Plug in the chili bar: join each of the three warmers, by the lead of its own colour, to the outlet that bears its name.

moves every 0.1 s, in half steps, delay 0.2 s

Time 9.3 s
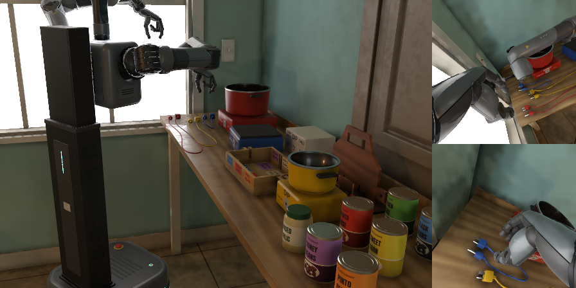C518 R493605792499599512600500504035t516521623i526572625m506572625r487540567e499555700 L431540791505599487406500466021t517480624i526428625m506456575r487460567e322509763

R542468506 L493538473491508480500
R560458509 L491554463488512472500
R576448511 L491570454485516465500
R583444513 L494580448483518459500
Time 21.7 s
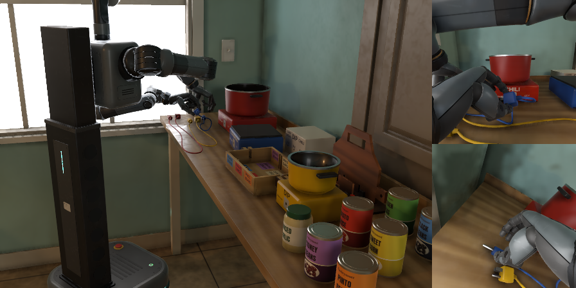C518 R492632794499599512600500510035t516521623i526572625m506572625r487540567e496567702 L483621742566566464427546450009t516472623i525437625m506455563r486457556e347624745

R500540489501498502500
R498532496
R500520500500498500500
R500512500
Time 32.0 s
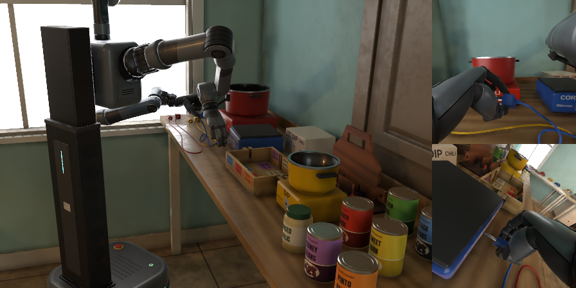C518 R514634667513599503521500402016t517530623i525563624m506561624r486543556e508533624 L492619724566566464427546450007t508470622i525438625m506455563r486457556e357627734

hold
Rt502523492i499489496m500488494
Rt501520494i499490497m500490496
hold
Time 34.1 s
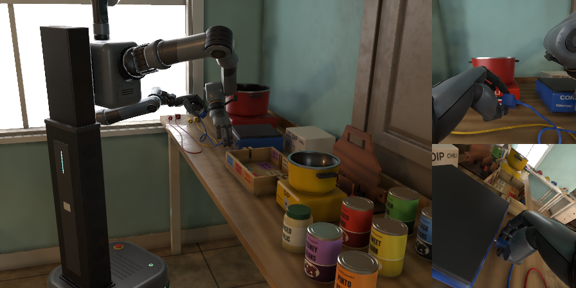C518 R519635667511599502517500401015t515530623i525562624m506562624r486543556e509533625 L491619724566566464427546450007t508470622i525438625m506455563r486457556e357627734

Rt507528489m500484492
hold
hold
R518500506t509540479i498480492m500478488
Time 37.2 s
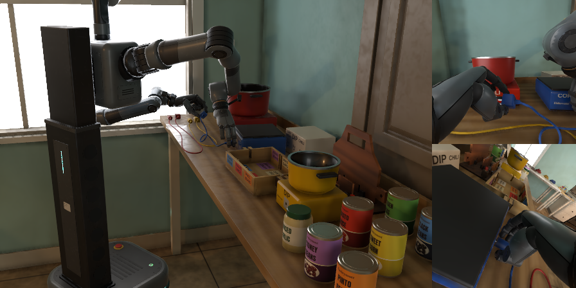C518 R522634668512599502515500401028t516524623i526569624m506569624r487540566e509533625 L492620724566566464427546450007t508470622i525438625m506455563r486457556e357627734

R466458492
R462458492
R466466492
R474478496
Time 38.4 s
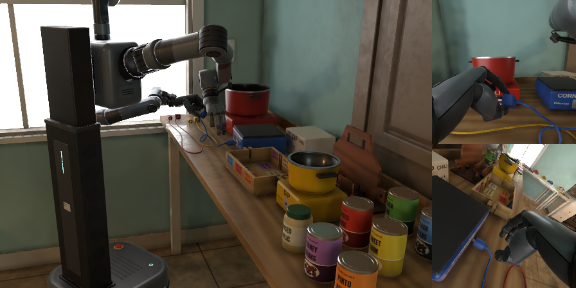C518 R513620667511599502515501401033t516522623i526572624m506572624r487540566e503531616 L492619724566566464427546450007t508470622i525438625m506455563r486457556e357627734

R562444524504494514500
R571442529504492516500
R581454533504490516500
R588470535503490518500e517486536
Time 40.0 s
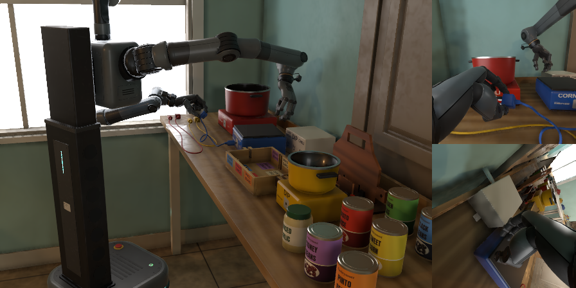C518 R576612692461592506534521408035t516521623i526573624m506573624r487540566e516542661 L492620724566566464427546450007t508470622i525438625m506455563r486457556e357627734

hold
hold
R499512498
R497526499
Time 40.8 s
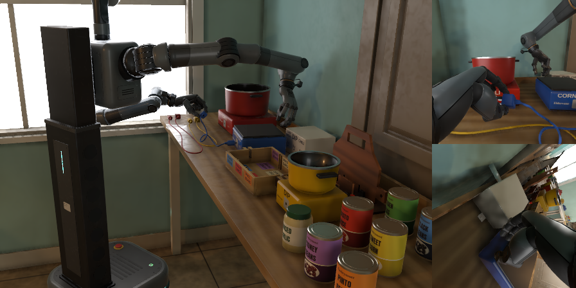C518 R577621692461592506535521409035t516521623i526573624m506573624r487540566e516547663 L492619724566566464427546450007t508470622i525438625m506455563r486457556e357627734

R487528495
R481512491
R478502490
R476500489
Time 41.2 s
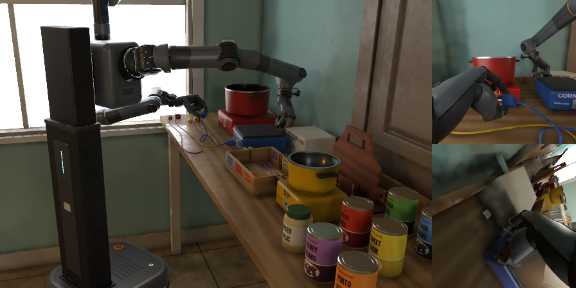C518 R574628692462592506535520409034t517522623i526573624m506572624r487540566e517548661 L492620724566566464427546450007t508470622i525438625m506455563r486457556e357627734

R469500487t499499500m500501501
R463500485
R460500482 L494496496
R459498480499504503500m500504502
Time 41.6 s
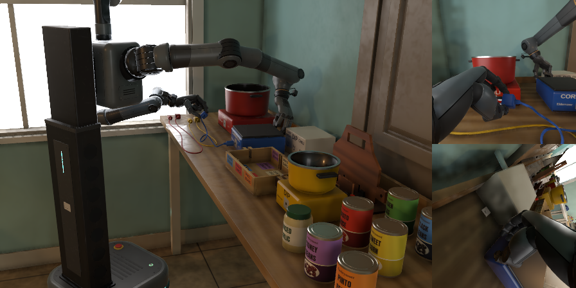C518 R572628691463593506536520409034t517521623i526573624m506570623r487540566e517545656 L492620725566566464427546450007t508470622i525438625m506455563r486457556e357627734

R462498481
R464500481m500506502
R463500483m500507503
R463500483m500508503
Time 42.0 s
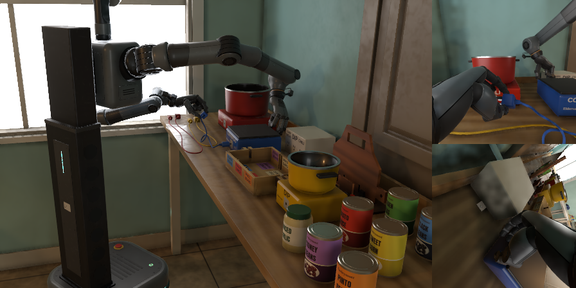C518 R566628689463593507536521409033t517521623i526573624m506569623r487540566e516542651 L492620724566566464427546450007t508470622i525438625m506455563r486457556e357627734

R460500482m500509503
R460500482m500509503
R460500482m500510503 L493496499
R460500482
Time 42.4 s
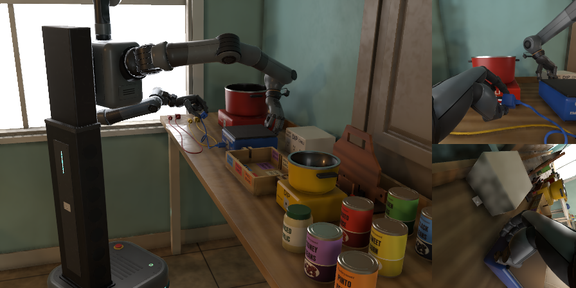C518 R562628688463593507536521409034t517521623i526573624m506570623r487540566e516540647 L492620724566566464427546450007t508470622i525438625m506455563r486457556e357627734

R459500480m500510504
R461502479m500510504e496488484
R461502479
R461502479m500511503
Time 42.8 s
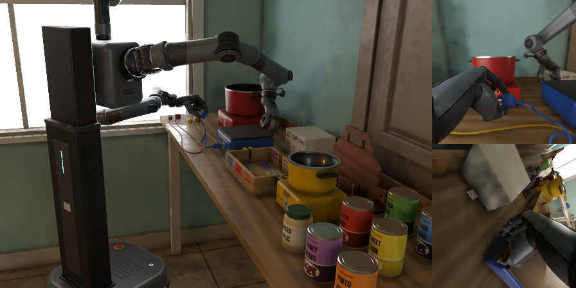C518 R558628686463593507536521409035t517521623i526573624m506571624r487540566e515538644 L492620724566566464427546450007t508470622i525438625m506455563r486457556e357627734

R464502481m500511503
R471502482m500511503
R484500487m500511503
R495494493
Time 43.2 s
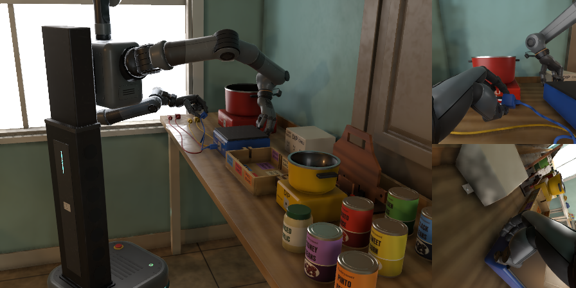C518 R554628685463593507536521409035t517521623i526573624m506572625r487540566e514536641 L492620724566566464427546450007t508470622i525438625m506455563r486457556e357627734

R503466497
R506436500
R508430503m500499499
R504442505m500493498
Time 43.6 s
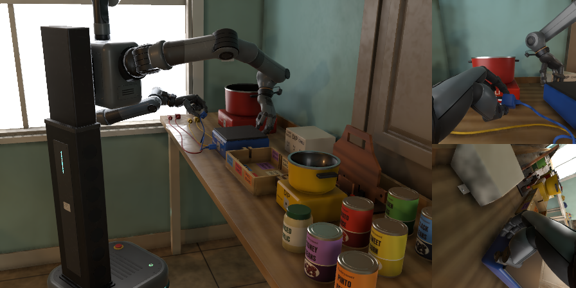C518 R555621684462592507534521408040t517521623i526573624m506582627r487540566e514535640 L492619724566566464427546450007t508470622i525438625m506455563r486457556e357627734

R502468506m500491497 L499500503500498500500
Rm500493498
hold
R500500500
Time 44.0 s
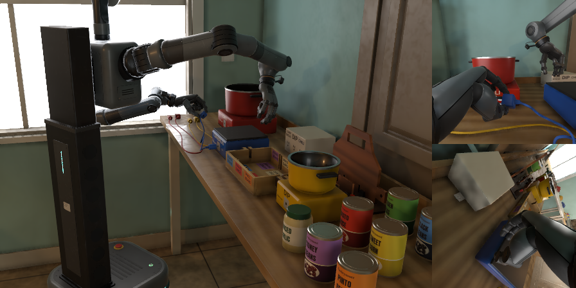C518 R555613685462592507534521408036t517521623i526573624m506574625r487540566e513533639 L491619724566566465427546449007t508470622i525438625m506455563r486457556e357628734

R498498501500498500500t500499500i500501500m500501500 L500500500
R491492504503494501500
R482484508507492501500i500501500 L501500497
R466472517513484501500
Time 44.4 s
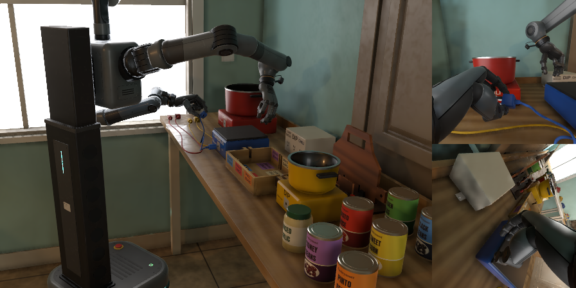C518 R555613685462592506536521409037t517520623i526573624m506574624r487540566e513532639 L491620724566566465427546449007t508470622i525438625m506455563r486457556e357628734

R451462527520476500500
R437460537524470501500 L498498501
R428464545529464503500
R421478548531460507500
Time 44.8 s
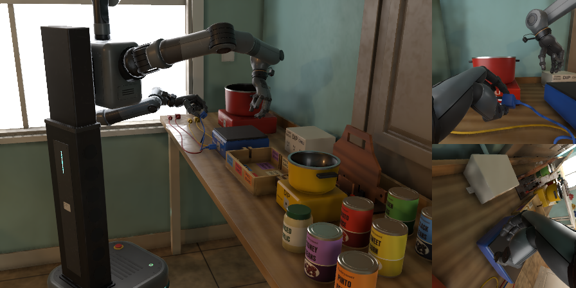C518 R545606691460591512550533420038t517520623i526574624m506574624r487540566e510529631 L492619724566566465427546449007t508470622i525438625m506455563r486457556e357628733

R417490550532460510500
R416500553531458513500
R417506554532458515500e493496488
R420516553530460515500
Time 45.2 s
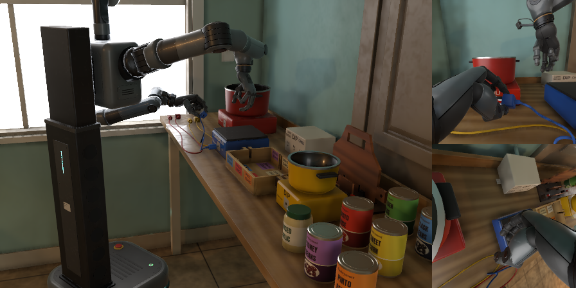C518 R525603704449584519570554453038t517520623i526574624m506574624r487540566e507529623 L492619724566566465427546449007t508470622i525438625m506455563r486457556e357628734

R424524551528462516500
R430534545525464518500
R443536539520470517500
R460530528514480512500
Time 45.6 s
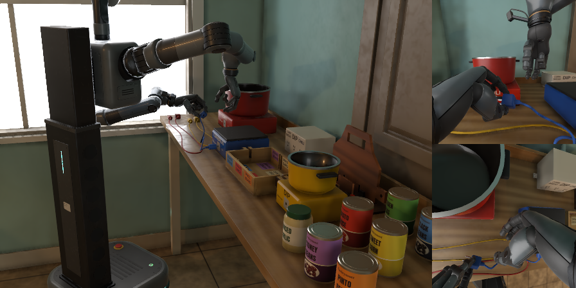C518 R508608715434573518572568485038t517520623i526574624m506574624r487540566e507530624 L492619724566566465427546449007t508470622i525438625m506455563r486457556e357628734

R475520517509488507500
R488510507
R496504502501498502500 L500500500500502500500
L500500500
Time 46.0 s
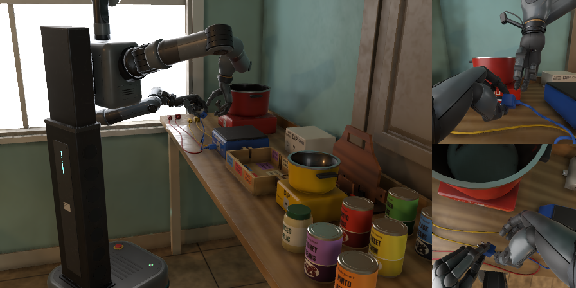C518 R504611718430569517569572495038t517520623i526574624m506574624r487540566e509531627 L492619724566566465427546449007t508470622i525438625m506455563r486457556e357628734

R501500502500500500500
hold
R500500500
R496504500
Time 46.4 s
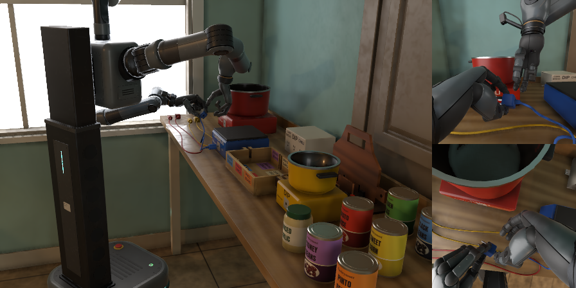C518 R504611718429569516569572495038t517520623i526574624m506574624r487540566e509531627 L492620724566566464427546450007t508470622i525438625m506455563r486457556e357627734

R488510503
R478518505
R471524508
R469526509501502502500
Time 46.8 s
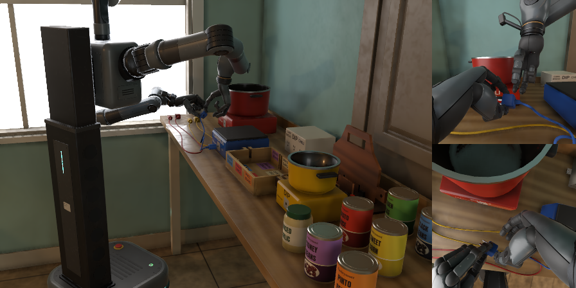C518 R500614719429569516569572495038t517520623i526574624m506574624r487540566e510531628 L492619724566566464427546450007t508470622i525438625m506455563r486457556e357627734

R471524508
R478518505
R486512504
R492508501
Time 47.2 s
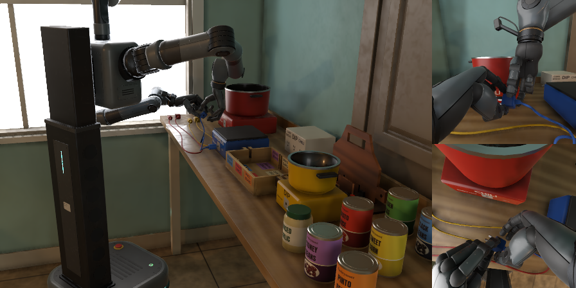C518 R495618720429568517568573494038t517520623i526574624m506574624r487540566e511533631 L492619724566566464427546450007t508470622i525438625m506455563r486457556e357627734

hold
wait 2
Rt500505500i500496500m500495500
hold
Rt500505500i500496500m500495500
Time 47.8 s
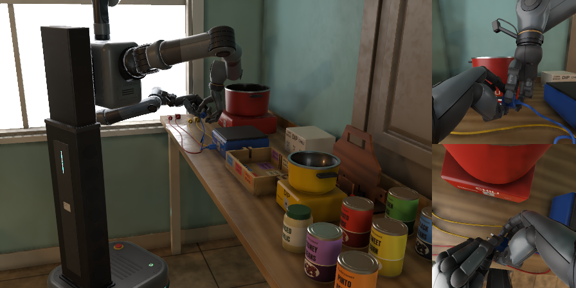C518 R494619720429568517568573494036t517520623i526573624m506573624r487540566e511533631 L492619724566566464427546450007t508470622i525438625m506455563r486457556e357627734

Rt500504500i500496500m500495500
Rt500504500i500496500m500495500
Rt500499500i500496500m500495500
Ri500496500m500495500
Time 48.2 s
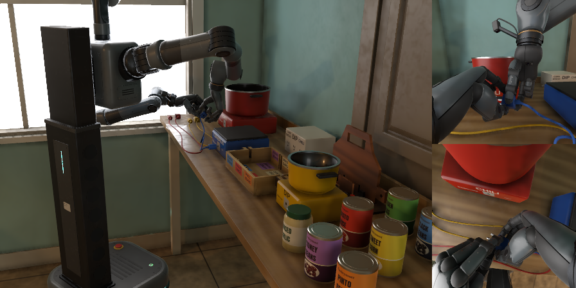C518 R494619721429568517568573494025t517525624i525568624m506566625r487540566e511533631 L492620724566566464427546450007t508470622i525438625m506455563r486457556e357627734

Ri500496500m500501500
Ri500495500m500501500
Rt501510498i500496499m500495498
Rt503529491i499487496m500485494r500500498
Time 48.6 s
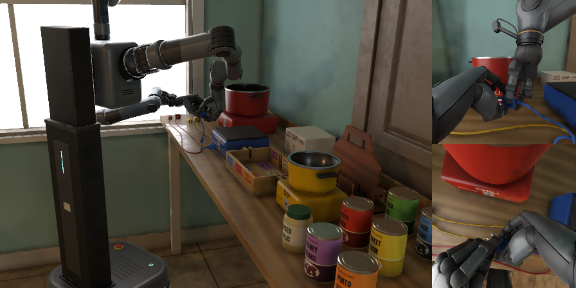C518 R494619721429568517568573494025t517523624i525564625m506565625r487540566e511533631 L492619724566566464427546450007t508470622i525438625m506455563r486457556e357627734

Rt506544479i498479491m500478489r500500497
Rt507547475i498476489m500476487
Rt507547475i498474488m500475487r500500497
Rr500500497
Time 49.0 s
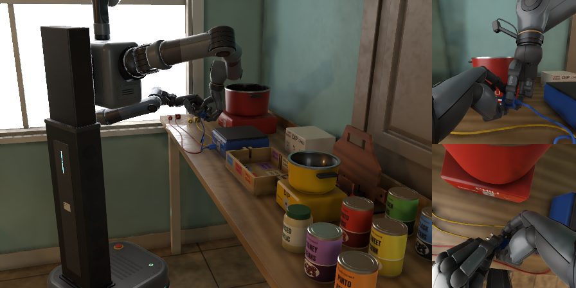C518 R494619721429568517568573494019t517527623i525564624m506563624r487540564e511533631 L492619724566566464427546450007t508470622i525438625m506455563r486457556e357627734

hold
Rr500500497
Lt507480494i498520492
Lt500501500i500501500
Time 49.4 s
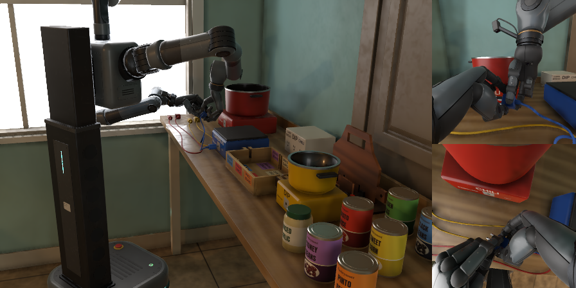C518 R494619721429568517568573494019t516528623i525563624m506563624r487540561e511533631 L492619724566566464427546450007t508470622i525438625m506455563r486457556e357627734

Rr500501498 Li500499500
Lt500501500i500499500
Lt501501500i500498500
Rr500501499 Lt501502500i500498500
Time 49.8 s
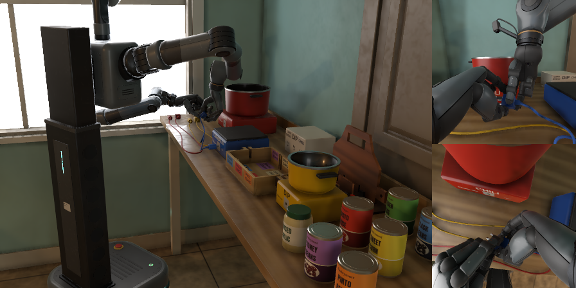C518 R494619721429568517568573494019t516528623i525563624m506563624r487541558e511533631 L492619724566566464427546450011t507473622i525435625m506455563r486457556e357627734

Lt505509500i501491499m500501504r500502504
Lt507511501i501489500m500500506r500503506
Lt507507501i501493500m500500506r500502507
Lt505502501m500500506r500501506
L498498501i500501500m500500505r500500504
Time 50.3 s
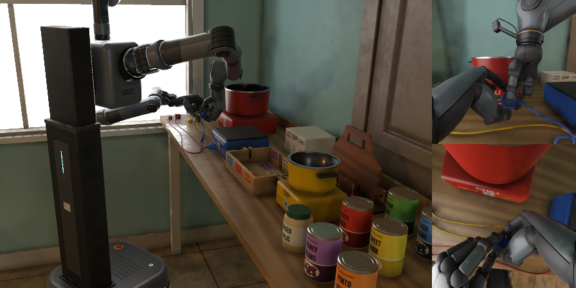C518 R494619721429568517568573494019t516528623i525563624m506563624r487542557e511533631 L492619724566566464427546450025t514482623i526425625m506456569r487460562e357627734

L494494502m500501505r500500503
L485486506
L475476513
L466466518
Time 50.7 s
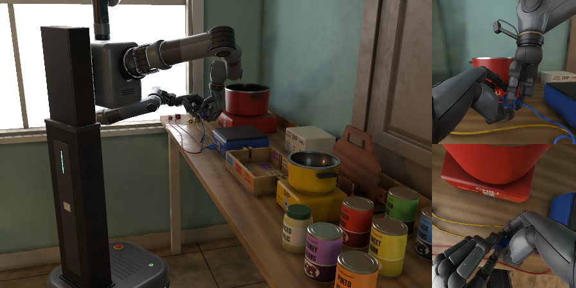C518 R494619720429568517568573494019t516528623i525563624m506563624r487542557e511533631 L490618725566566464427546450024t516482624i526426625m506456575r487460566e356627735

L461462521
L464466517
L474474511
L485484506
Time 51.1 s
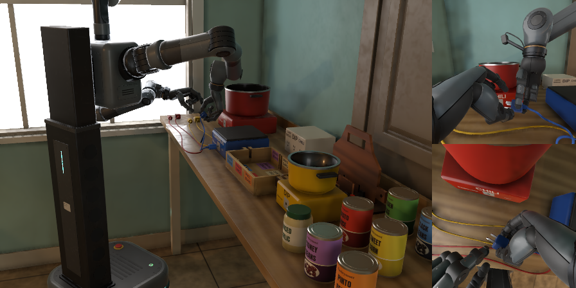C518 R494619721429568517568573494019t516528623i525563624m506563624r487542557e511533631 L482610729566566464427546450024t516482624i526426625m506457575r487460566e350626740

hold
L499500503
hold
hold
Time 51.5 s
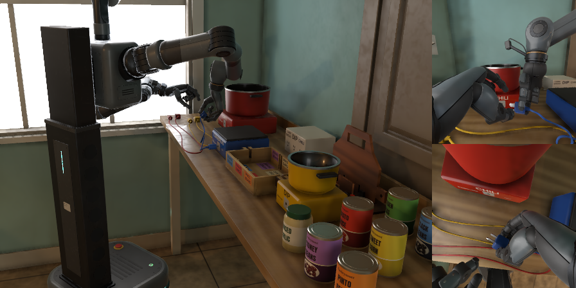C518 R494619720429568517568573494019t516528623i525563624m506563624r487542557e511533631 L481609730566566464427546450024t516482624i526426625m506457575r487460566e349625742

R502490490498504496500 L495494509
R506480478498508494500 L490490522
R508464458494514490500 L482480540
R512450441490520487500 L480470556
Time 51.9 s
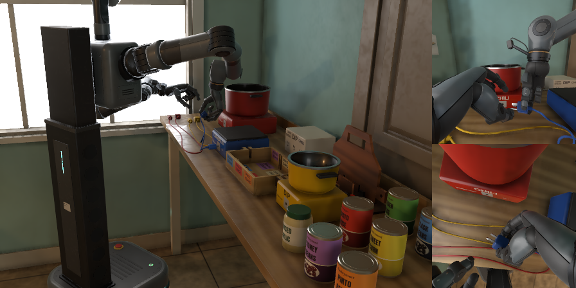C518 R495617718431570519570571492019t516528623i525563624m506563624r487542557e510532629 L480608732566566464427546450024t516482624i526426625m506457575r487460566e348624744

R514438429489526483500 L490460563
R518432423486528482500 L507452562
R521434420486530482500 L531448548e543472560
R526438417486530482500 L554450530e568476548
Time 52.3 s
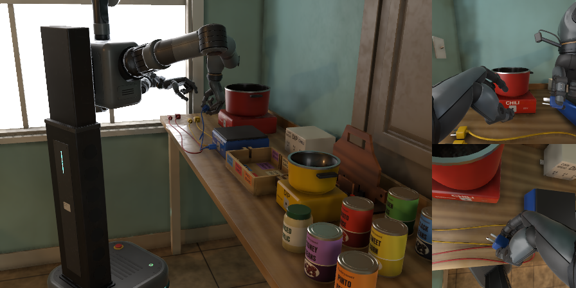C518 R498605704444579524574561473019t516528623i525563624m506563624r487542557e501530613 L478600745566566464427546450024t516482624i526426625m506457575r487460566e348619755

R534446416486530482500 L567458509
R541454418486530482500e449520445 L565466494
R548462417484530483500e455522454 L550476490
R552466417484528483500e458520461 L531486491
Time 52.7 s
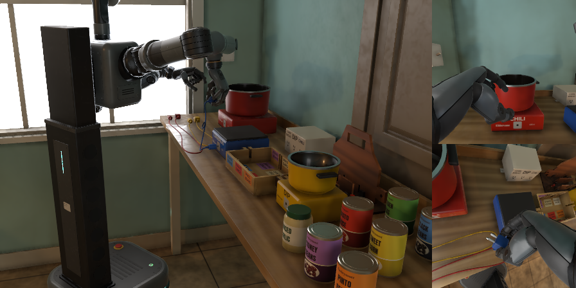C518 R506594686461588528573548451019t516528623i525563624m506563624r487542557e489533598 L491591748566566464427546450024t516482624i526426625m506457575r487460566e363615763

R556468420486528482500 L514494496
R558474426486530482500
R567486442485530480500
R578500459485530480500
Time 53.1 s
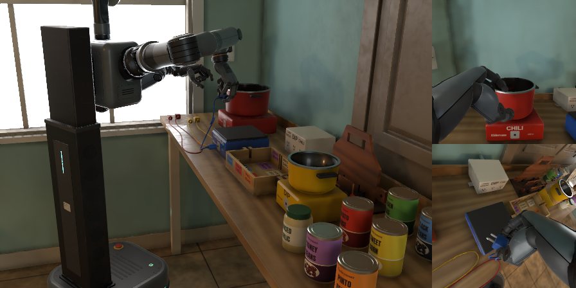C518 R518588669479594525565533432019t516528623i525563624m506563624r487542557e480536591 L495589747566566464427546450024t516482624i526426625m506457575r487460566e368615763

R588514478483530481500
R594526491485530480500
R588540498485530480500
R576550496486530482500
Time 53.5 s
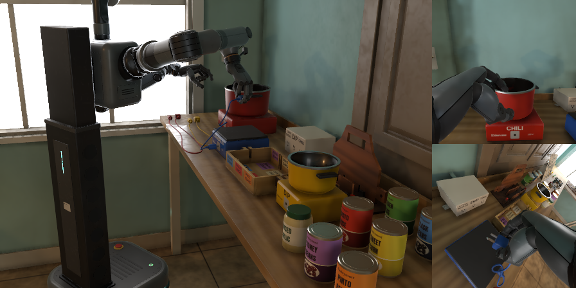C518 R539591663499599516549515414019t516528623i525563624m506563624r487542557e486533596 L495589747566566464427546450024t516482624i526426625m506457575r487460566e368615762

R553558493488528481500
R534562492489524483500
R517552493492518486500
R507536495496512491500
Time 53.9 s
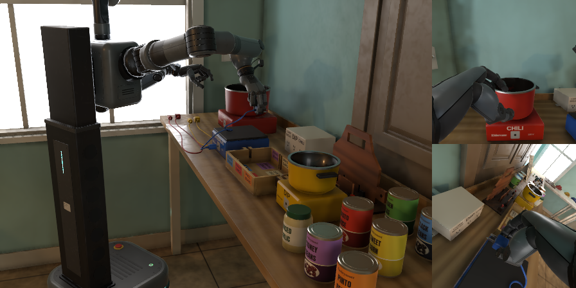C518 R550602661511599507534503406019t516528623i525563624m506563624r487542557e496531606 L495589747566566464427546450024t516482624i526426625m506457575r487460566e368615762

R501518497
Rt509546475i498475489m500474486r500501499
hold
hold
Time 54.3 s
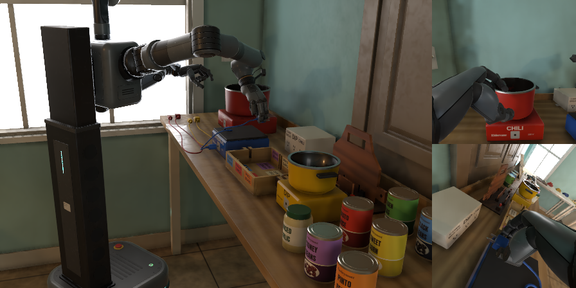C518 R551607660516599505529500404019t516528623i525563624m506563624r486542557e498531609 L495589747566566464427546450024t516482624i526426625m506457575r487460566e368615762

hold
R504506500
R512512502498500501500
R522522506
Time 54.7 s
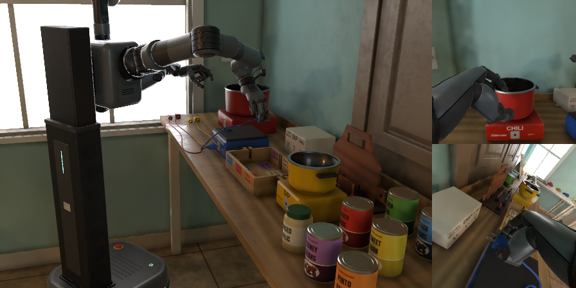C518 R551607660516599505529500404019t518528623i525563624m506562624r486543556e498531609 L495589747566566464427546450024t516482624i526426625m506457575r487460566e368615762

R532532510497498499500
R540542512
R544548512
R546550511e528506547
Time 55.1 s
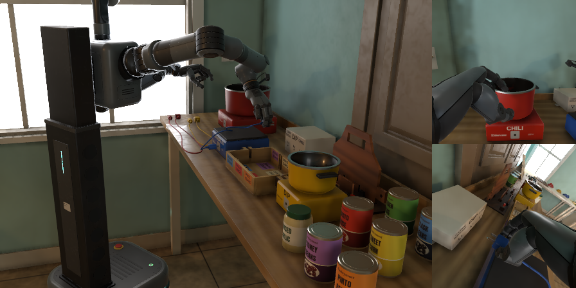C518 R558614662516599503530499405019t518528623i525563624m506562624r486543556e503532615 L495589747566566464427546450024t516482624i526426625m506457575r487460566e368615762

R546548511497498499500
R540542512 L500500500
R527542508
R518536506t506547475m500475486
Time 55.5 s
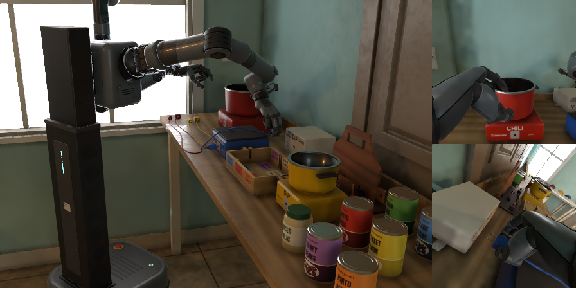C518 R567624664515599502531497405019t518528623i525563624m506562624r486543556e509534625 L495589747566566464427546450024t516482624i526426625m506457575r487460566e368615762

R512532502
R504528500
R502522499
R500514500
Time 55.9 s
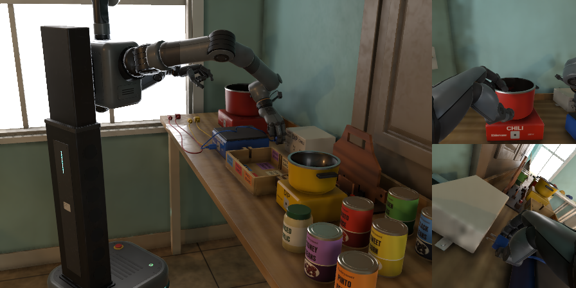C518 R570632665515599502531497405019t517528623i525563624m506562624r486543556e511537629 L495589747566566464427546450024t516482624i526426625m506457575r487460566e368615762

R500510500
hold
hold
hold
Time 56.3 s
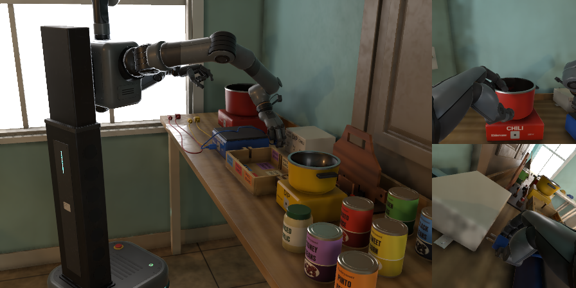C518 R570634665516599502531497405019t517528623i525563624m506562624r486543556e512538630 L495589747566566464427546450024t516482624i526426625m506457575r487460566e368615762

R503500501
R505500502
R508498503
R510498504501500497500
R510500504
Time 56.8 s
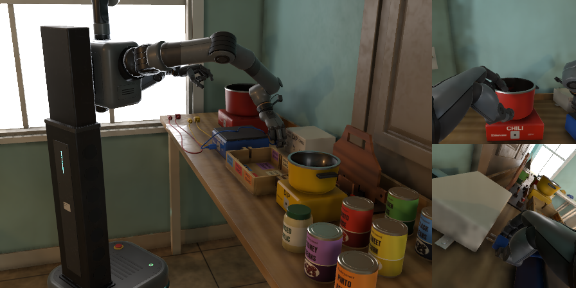C518 R571634666516599502531497405019t517528623i525563624m506562624r486543556e512538630 L495589747566566464427546450024t516482624i526426625m506457575r487460566e368615762

R508500503
hold
hold
R505500502
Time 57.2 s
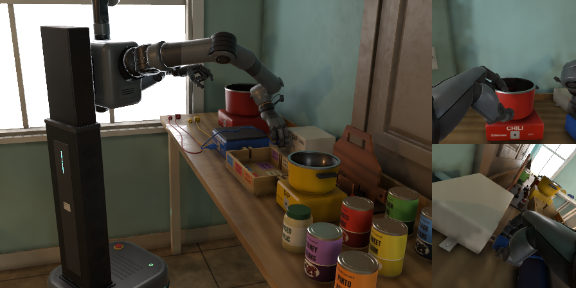C518 R573634666516599503531497405019t516528623i525563624m506563624r486543556e512538631 L495589747566566464427546450024t516482624i526426625m506457575r487460566e368615762

R510500504500502500500
R516500506501506502500
R521498509501508502500
R524498510500510500500
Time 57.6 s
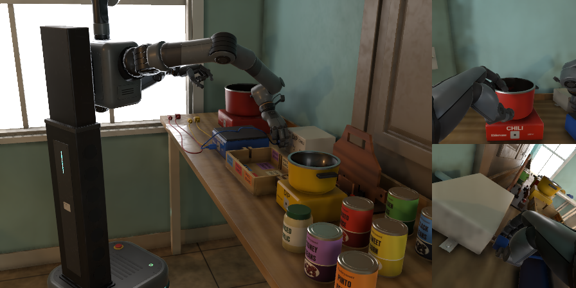C518 R574634666515599502529498404019t516528623i525563624m506563624r486543556e513539633 L495588747566566464427546450024t516482624i526426625m506457575r487460566e368615762

R524500510500514500500
R522498510500514500500
R522500512500512500500 L503502503
R521500513
